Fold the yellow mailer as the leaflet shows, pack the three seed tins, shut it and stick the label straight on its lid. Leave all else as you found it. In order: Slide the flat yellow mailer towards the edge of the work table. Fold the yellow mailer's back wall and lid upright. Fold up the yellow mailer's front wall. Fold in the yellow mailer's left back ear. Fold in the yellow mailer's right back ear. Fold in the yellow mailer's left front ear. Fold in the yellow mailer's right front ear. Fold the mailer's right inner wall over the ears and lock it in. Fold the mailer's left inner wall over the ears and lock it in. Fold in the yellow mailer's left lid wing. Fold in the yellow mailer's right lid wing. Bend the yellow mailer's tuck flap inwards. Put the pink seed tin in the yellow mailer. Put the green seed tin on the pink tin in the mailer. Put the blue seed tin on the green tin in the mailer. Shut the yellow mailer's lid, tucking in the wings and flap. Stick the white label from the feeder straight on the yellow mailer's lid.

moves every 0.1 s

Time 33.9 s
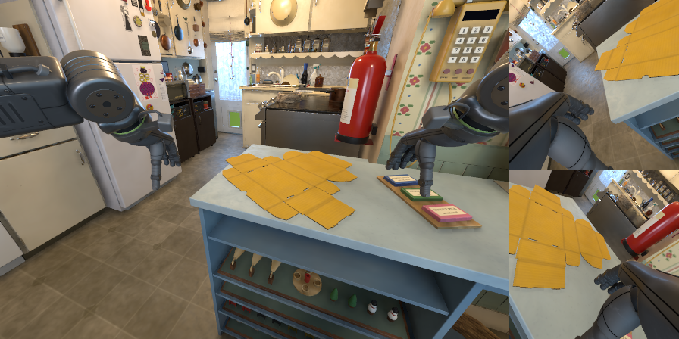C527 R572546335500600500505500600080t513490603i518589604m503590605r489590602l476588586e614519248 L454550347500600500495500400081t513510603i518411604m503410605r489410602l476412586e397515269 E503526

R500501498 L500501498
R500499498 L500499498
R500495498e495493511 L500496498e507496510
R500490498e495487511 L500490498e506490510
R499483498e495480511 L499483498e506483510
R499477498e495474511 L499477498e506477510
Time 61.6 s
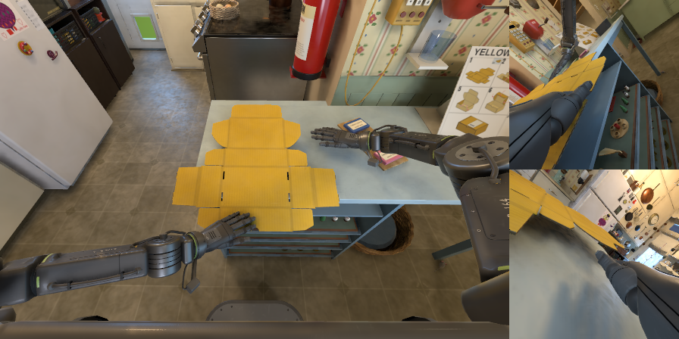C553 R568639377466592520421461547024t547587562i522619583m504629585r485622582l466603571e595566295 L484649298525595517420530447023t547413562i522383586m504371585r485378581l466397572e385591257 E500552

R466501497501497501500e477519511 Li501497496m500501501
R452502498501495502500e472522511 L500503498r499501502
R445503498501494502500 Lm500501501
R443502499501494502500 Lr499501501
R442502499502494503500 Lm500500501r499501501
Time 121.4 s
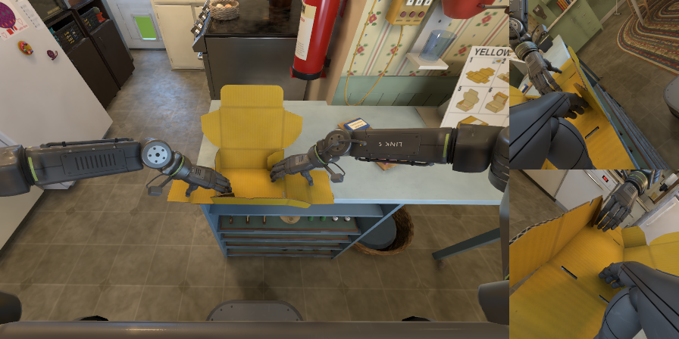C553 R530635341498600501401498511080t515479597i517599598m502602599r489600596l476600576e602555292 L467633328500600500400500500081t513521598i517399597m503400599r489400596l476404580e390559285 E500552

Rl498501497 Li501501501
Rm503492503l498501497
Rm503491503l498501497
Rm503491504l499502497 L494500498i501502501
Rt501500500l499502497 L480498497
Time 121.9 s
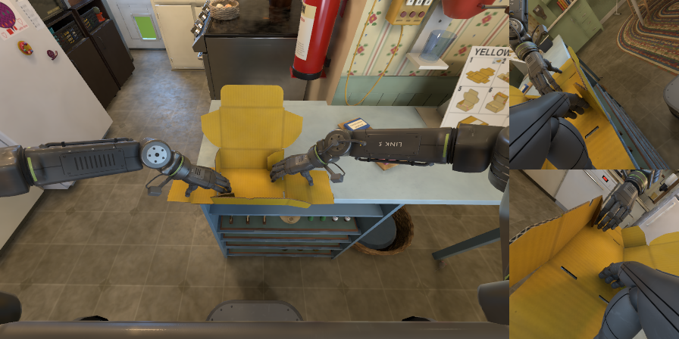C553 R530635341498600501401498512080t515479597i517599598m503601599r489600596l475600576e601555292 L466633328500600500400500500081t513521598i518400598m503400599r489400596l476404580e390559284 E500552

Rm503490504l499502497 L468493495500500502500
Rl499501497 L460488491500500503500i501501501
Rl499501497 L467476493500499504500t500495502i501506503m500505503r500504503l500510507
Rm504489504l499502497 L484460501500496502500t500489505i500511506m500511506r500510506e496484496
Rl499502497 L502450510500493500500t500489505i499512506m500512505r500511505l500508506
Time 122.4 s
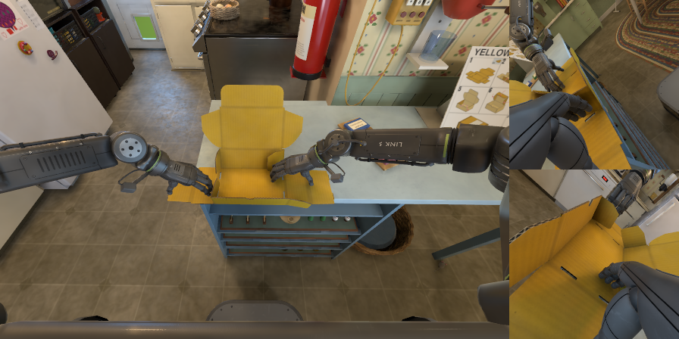C553 R530635341498600501401498512080t515479597i517599598m503601599r489600596l475600576e602555292 L455624327498600500400498498081t513514601i518408603m503407604r489407600l477414587e383556276 E500552

Rt501500500m504489504l499502497 L515450514500489498500i499511504m500512503r500512503l500504502
Rl499502497 L520460513499484498500t500496502i500503501m500504501r500504501
Rm504488504l499502497 L520474508498480498500t500495501i500503500m500504500r500504500l500499500
Rl498502497 L520485504498476498500t500495501i500506501m500503500r500502500l499500500
Rl498502497 L519492502498474498500t500504499i500502500m500501500l500497498
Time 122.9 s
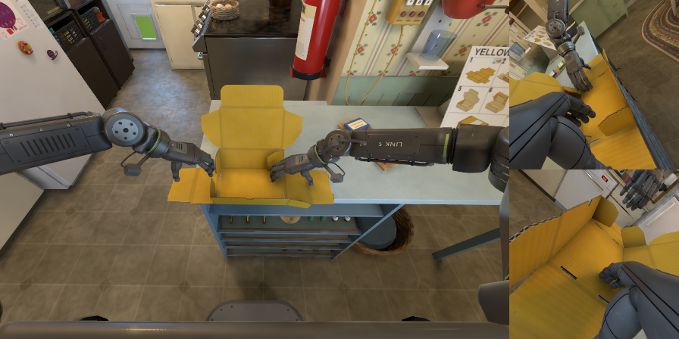C553 R530635341498600501401498512080t515479597i517599598m503601599r489600596l476600576e602555292 L461611331501600498403500475075t513505604i517419606m503417605r489416602l477417588e384550277 E500552

Rm504487504l498502497 L520495500498474499500t500500501l500501500e509490513
Rl499502497 L520496500498473499500e512489516
Rl499502497 L520497499498473499500t500496501
Rl499502497 L520497500498473498500
Rm504486505l499502497 L520497500498473498500
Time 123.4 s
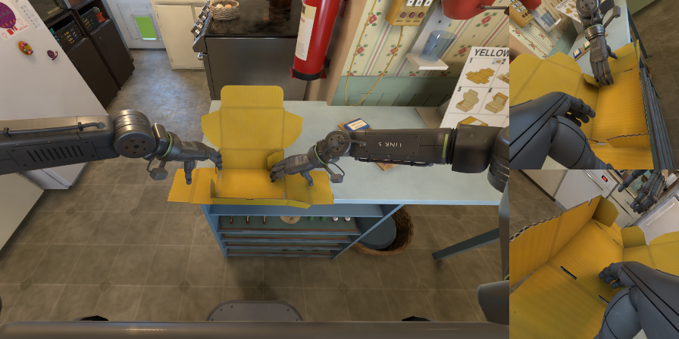C553 R530635341498600501401498512080t515479597i517599598m503601599r489600596l475600576e602555292 L468610332503600496418500443076t513505605i518417605m503416605r489416602l477419589e386546279 E500552

Rl499502497 L521498500498473498500
Rl499502497 L522499501498473498500
Rl499502497 L522501503498473497500
Rl499501497 L523501504499473497500
Rm503485504l498501497 L522502504499473497500m500501500
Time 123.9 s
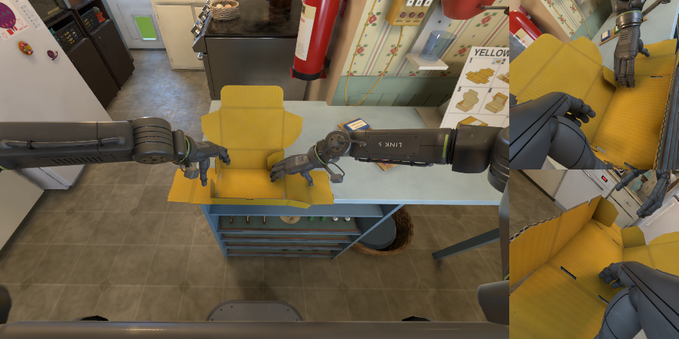C553 R530635341498600501401498512080t515479597i517599598m503601599r489600596l476600576e602555292 L476610333507600495443500418075t513505605i518417605m503416605r489416602l477419589e390547285 E500552

Rl498501497 L523502504499473497500e526507527
Rl498502497 L523502503499473497500e527505527
Rl499502497 L523502503499473497500
Rl499502497 L523502503499473498500
Rl499502497 L520510503499475498500
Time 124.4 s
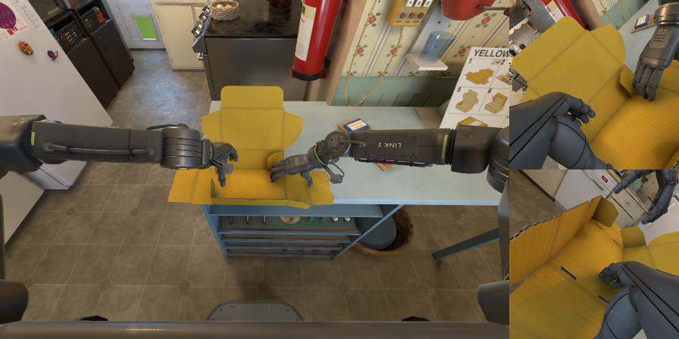C553 R530636341498600501401498512080t515479597i517599598m503600599r489600596l475600576e601555292 L484611335512599497475500403075t513505605i518417605m503417605r489416602l477419589e399550293 E500552

Rm503485504l499502497 L516525502500481499500
Rl499502497 L511544501500488499500
Rm503484504l499502497 L506559500e518537510
Rl499502497 L503564499500497500500e514538506
Rl499502497 L501558498e513534504
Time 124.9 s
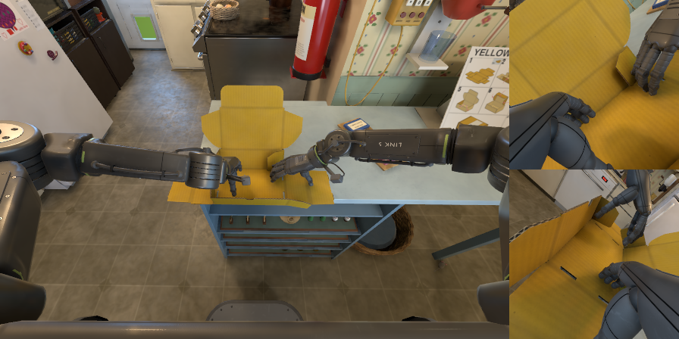C553 R530635341498600501401497512080t515479597i517599598m503600599r489600596l475600576e602555292 L487627336514599498489500401075t513505605i518417605m503417605r489416602l477419589e406559298 E500552

Rl499502497 L501543498e511525503
Rl499502497 L501526498
Rl499502497
Rl500502497 Lm500499501
Rl500501497 Lm500499502
Rl499501497
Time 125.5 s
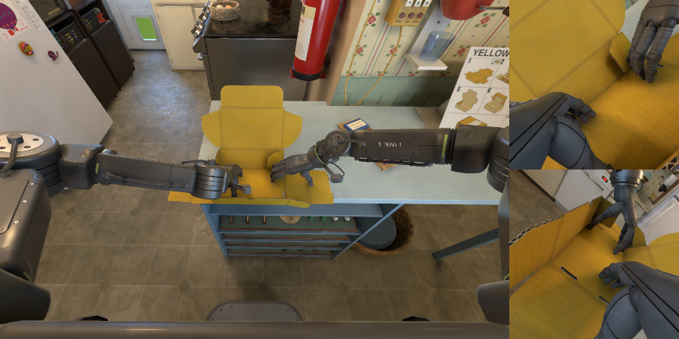C553 R530635341498600501401498512080t515479597i517599598m504599599r489600596l476600576e601555293 L487634337514599500490502401075t513505605i518417605m504417604r489416602l477419589e408565299 E500552

Rl499501497
R502505498l499501497
R502499501499501497500l499501497 Lt500500499m500498503
R507494500499504497500l499501497
R519491494499510498500m502487504l498502497
R532489492499515498500t499500501m500493503l498502497 Lt500499500m499497503
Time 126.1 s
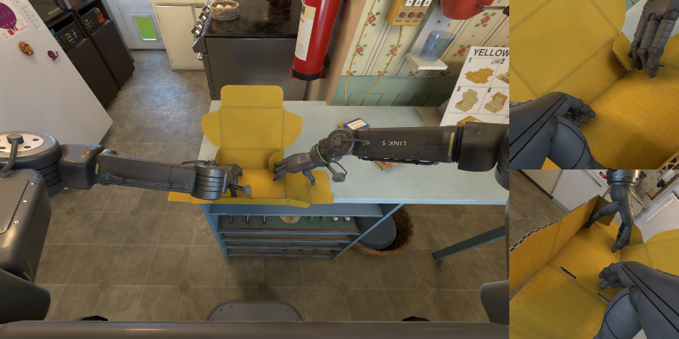C553 R533633341499600501401499517080t516479597i517599598m506586603r489600596l475600576e602553292 L487633337514599501490503401076t513506604i518417605m504418604r489416602l477419589e408565299 E500552

R543487495499521499500m499506499l498502497
R542481493499517498500t497501501m499512497l500499500 Lt500498501m499496503
R530473482499505496500m498511496l501498502
R516465468499491494500m498507497
R506460459498481492500l501499501e512488484
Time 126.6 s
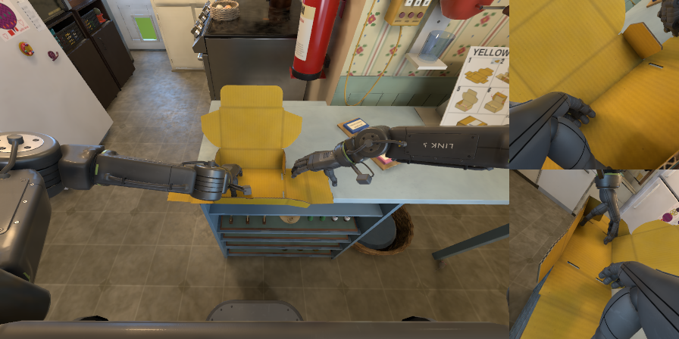C553 R545624335503600500404502527080t513480598i517599598m504599600r489600596l476597579e612545282 L487633337514599502490503401075t512505604i518417605m503418605r489416602l477418589e408565299 E500552

R502462452498479492500 Lt501498500m500495502
R501468447498481493500
R501478440498486495500 Lt501498501
R500488434e517507474 Lm500494502
R500501436
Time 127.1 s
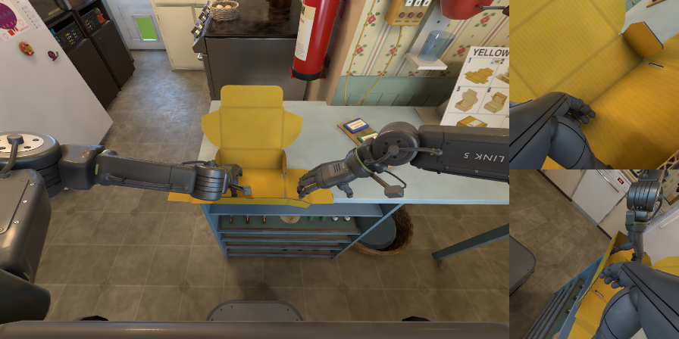C553 R545613313510600500401510507080t513480598i517599598m503600599r489600596l477597579e619542271 L487633337514599502490503401075t512505605i518417605m503418605r489416602l477418589e408565299 E500552

R500517447e511520483 Lt501498501
R500535464e503524497
R499551484
R504553505e491525520 Lm500494501e504503502
R516539526500500501500e490521519 Lt501499499
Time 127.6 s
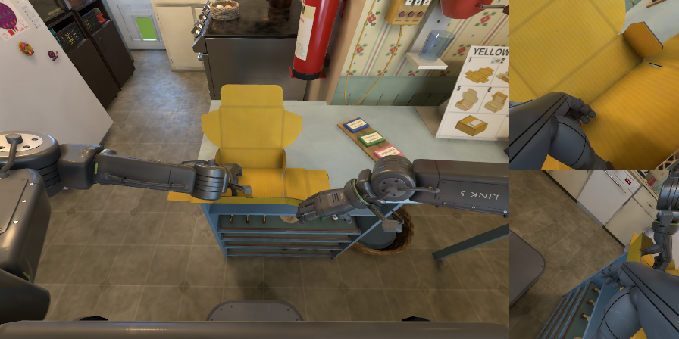C553 R545627304510599499401510506080t513480598i517599598m503600599r489600596l477597579e622550267 L487633337514599502490504401074t513504605i518417605m503418605r489416602l477418589e408565300 E500552

R520522541500499502500e490514519 Lm501493501
R513509549501499503500l499501499e485509526
R497504550501498504500e478505537 L500512498
R480502545501497505500e472508543
R470503536501497505500
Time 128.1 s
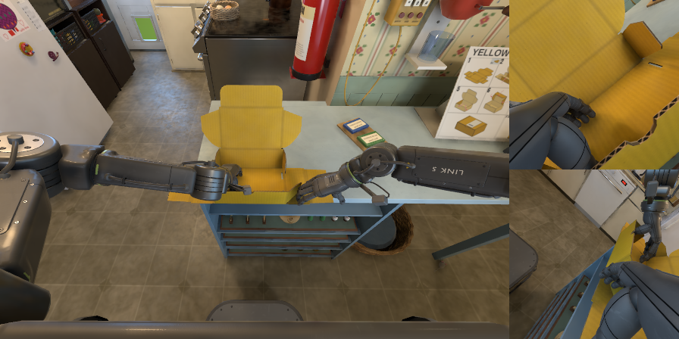C553 R546631322506600500400506504080t513480598i517599598m503600599r489600596l477596580e618554274 L487633337513599502490503401075t513504604i518417605m503417605r489416602l477418589e408565300 E500552

R468504526501498506500 Lm500493501
R471505518500500505500
R474505512500500504500l499501499 Lt500499501
R476505508l500501499
R477505504
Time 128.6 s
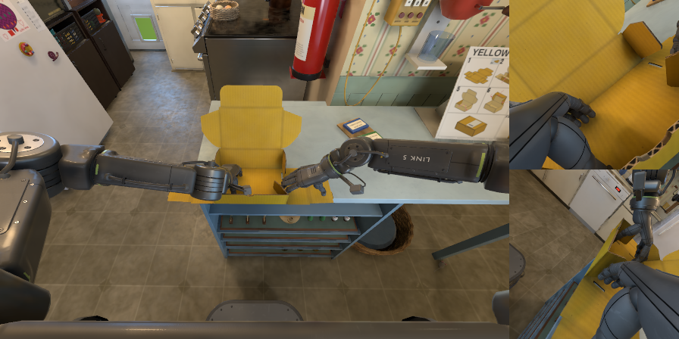C553 R536632328500600500400500502080t513480598i517597599m503599599r490600596l477596580e611557284 L487633337513599502490503401075t513504605i518417605m503417605r489416602l477418589e408565299 E500552

R479504501i501503499
R483504499
R487503498i502503499
hold
Lt499500500
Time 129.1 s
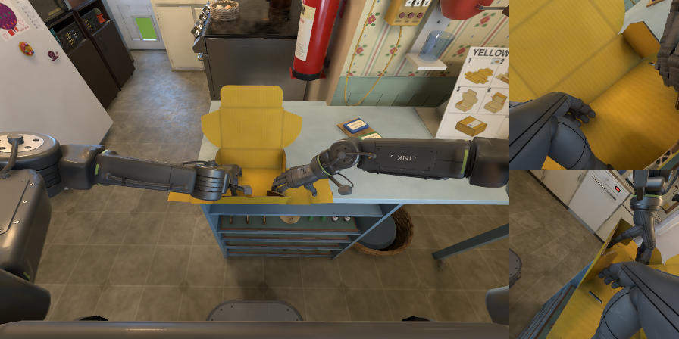C553 R530633328500600500400500502080t513480598i518599598m503599599r490600596l477596580e607557287 L487633337514599502490503401074t513504605i518417605m503417605r489416602l477418589e408565299 E500552

Ri501502499
Lt499501500
Lm500492501
hold
hold
R506500498i500501500 Lt499501499
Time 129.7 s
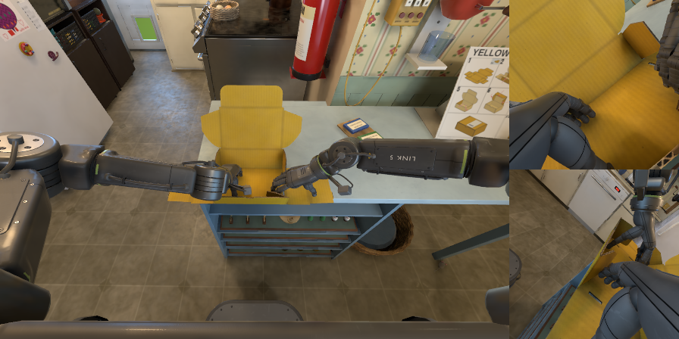C553 R530633328500600500400500502080t513480598i518600598m503599599r490600596l477596580e607557288 L487633337514599502490503401074t513504605i518417605m503417605r489416602l477418589e408565299 E500552

R520498498
R533494496500500499500i501500500
R541489492500500497500i501499500 Lt499501499
R542480491500501497500t498496497i501503497m500505497r500505497l499504497
R539468495500502498500t498495497i500504496 Lt499501500
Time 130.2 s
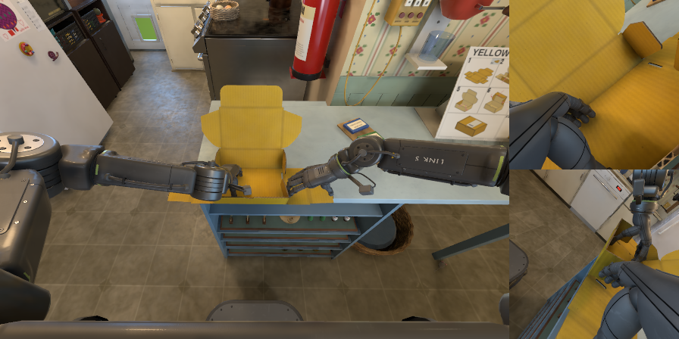C553 R542629326502600500400502503080t512477597i518602596m503602598r489602595l476598578e614556280 L487633337514599502490503401075t513505604i518417605m503417605r489416602l477418589e408565300 E500552

R536458500500504501500t500496497i499503497l499504496
R534452501500507503500i499501499
R534449499500510504500l500501499
R534449495500513504500t501500500
R530456494500513503500
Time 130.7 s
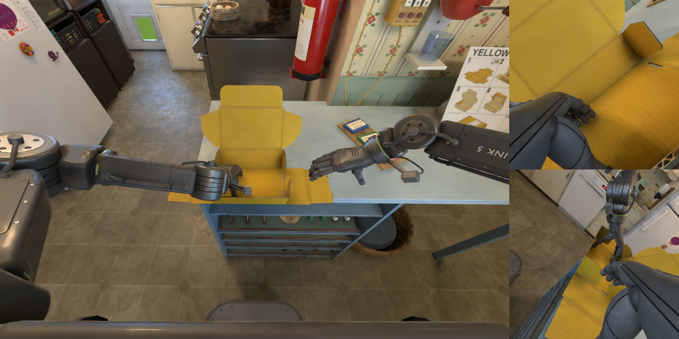C553 R555610326498600501401498514080t513475595i517604595m503604596r489604593l476601575e622551265 L487633337514599502490503401075t513504604i518417605m503417605r489416602l477418589e408565300 E500552

R520471495 Lm501491501
R511486497499505501500 Lt499502500
hold
R501499500
hold
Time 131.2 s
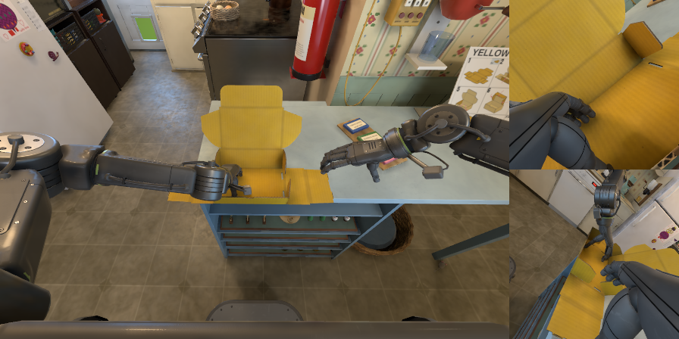C553 R559604325497600501402496520080t513475595i517604595m503604596r489604593l476601575e625550259 L487633337514599502490503401075t513505605i518417605m504417605r489416602l477418589e408565300 E500552

hold
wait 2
R500502501
hold
Lt499501499m500491500
hold
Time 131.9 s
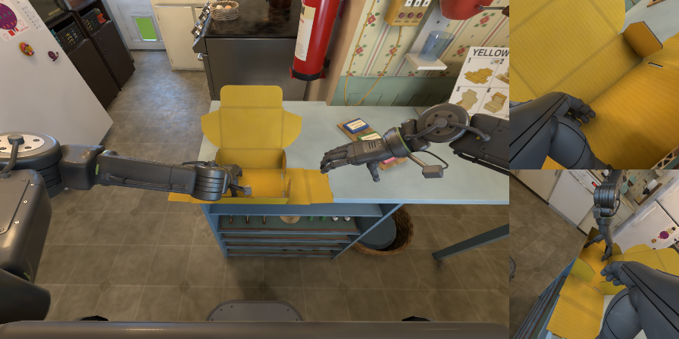C553 R559604325497600501402496520080t513475595i517604595m503604596r489604593l476601575e625550259 L487633337514599502490503401076t512505604i518417605m503417605r489416602l477418589e408565300 E500552

hold
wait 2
R498501500
R493498502501500503500
R482491506503500509500e494497515
R468482512506502518500e493498518 Lm501491501
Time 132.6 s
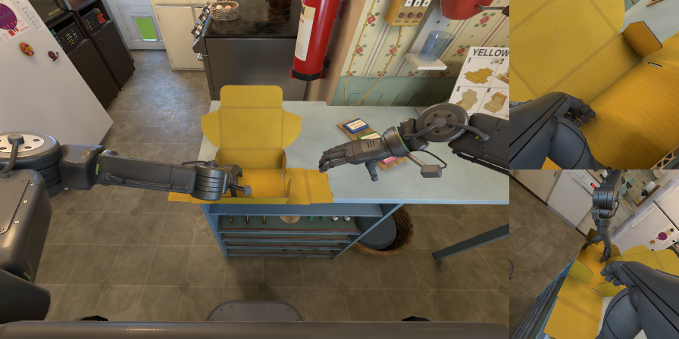C553 R557604326494600502402494520080t513475595i517604595m503604596r489605593l476601575e625550259 L487633337513599502490503401076t512505604i518417605m503416605r489416602l477418589e408565300 E500552

R454470519510504526500e490499523
R445458528513508533500e490501524 Lt500500501
R441447536514514539500e488504527
R444438545514522542500e487505528
R453437553511530542500e485508530 Lm500491502
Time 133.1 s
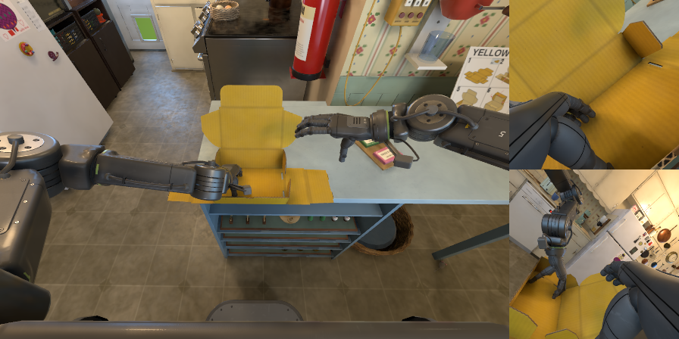C553 R537587337456587520416452526080t513475595i517603595m503604596r489605593l476601575e623549265 L487633337513599502490503401075t513505605i518417605m504416605r489416602l477418589e408565300 E500552

R468444559506539538500e485512531
R484460562498545531500e482514532 Lt499500499
R498484558487549522500e481517531 Le505505502
R508510547477548511500e480521531
R512536529467544501500e481520529
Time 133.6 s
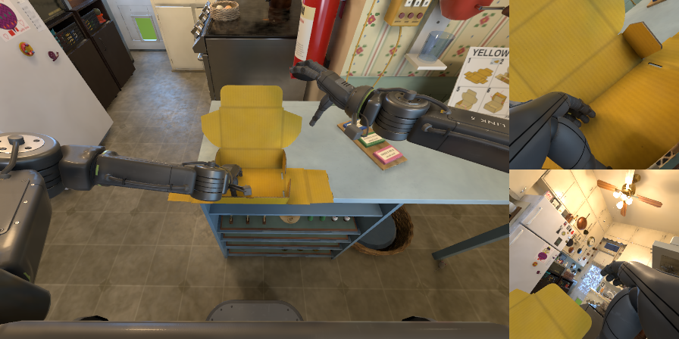C553 R529571360444568548466429561080t513475595i517604595m503604596r490605593l476601575e618553274 L487633337514599502490504401076t512505604i518417605m503416606r489416602l477418589e408565300 E500552

R512556507459536492500e481519527
R509567484454526486500e479519526 Lm500491500
R504568465452515482500e480516524 Lt500499500
R500561452454506481500e482514521
R499551447458499482500e483512519
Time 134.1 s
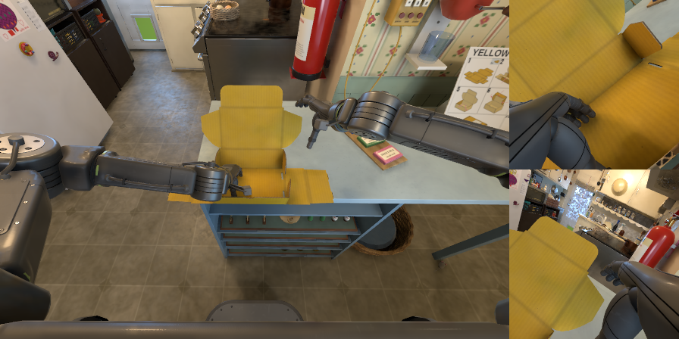C553 R533594355470594517487478597080t513475595i517604595m503604596r490605593l476601575e613559280 L487633337514599502490504401076t512505604i518417605m503416605r489416602l477418589e408565299 E500552

R498537450464495485500e484512517 Lt500499501
R499526460473494489500
R499515473482495493500 Lm501492501
R500508485490497496500
R500504493 Lt500499500
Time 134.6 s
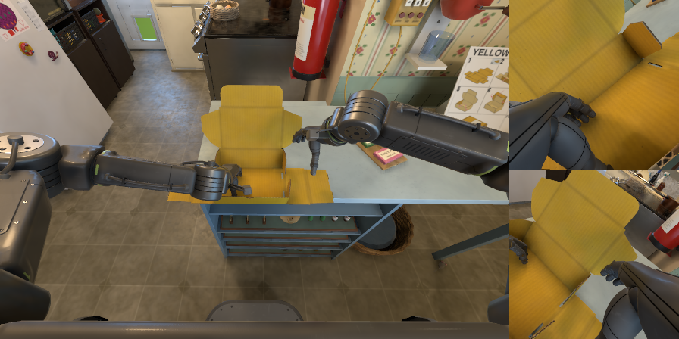C553 R533603340483597483482514597080t513475595i517604595m503604596r490605593l476601575e611561283 L487633337514599502490503401076t513505605i518417605m503416605r489416602l477418589e408565299 E500552

hold
hold
hold
R493506509
R486510518 Lm500492500
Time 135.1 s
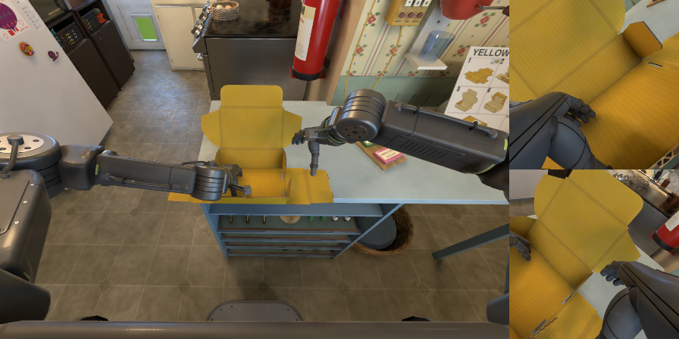C553 R532604340484597481481515597080t513475595i517604595m503604596r490605593l476601575e610561284 L487633337514599502490503401076t513505604i518417605m504416605r489416602l477418589e408565300 E500552

R480514526
R478516527
R483520515500501500500
R490523502 Lm500492501
R496524492
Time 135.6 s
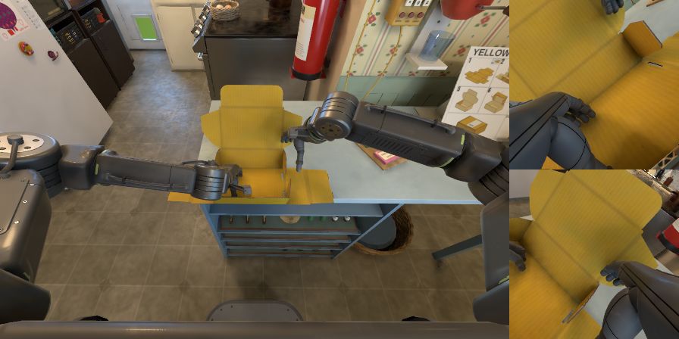C553 R526610346484597481482516597080t513475595i517604595m503604596r490605593l476601575e603565290 L487633337514599501490503401076t513505604i518417605m504416604r489416602l477418589e408565299 E500552

R499522489
R500519489 Lt500498501m500492502
R500517490
R500512488 Lm500493502
R500508486
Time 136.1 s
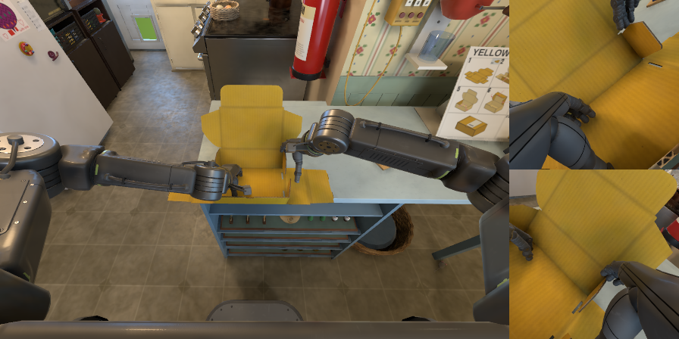C553 R526616342484597482482515597080t513475595i517604595m503605596r490605593l476601575e604568289 L487633337514599502490503401075t513505605i518417605m503416605r489416602l477418589e408565299 E500552

R500505485
R500504484m500498501
R500505484 Lt500498499
R500506484m500496502
R500507484m500495502
